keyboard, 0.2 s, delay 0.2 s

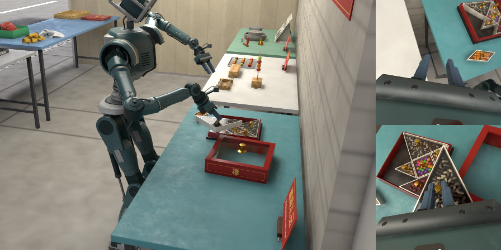R 172 751 1798, 63 74 24, 36 -1 -93, 15. L 166 701 2408, 54 70 -47, -66 0 -75, 36. Base. Camera 903, 1 41 91, 100 -3 0

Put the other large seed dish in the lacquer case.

R> d23 w42 x15
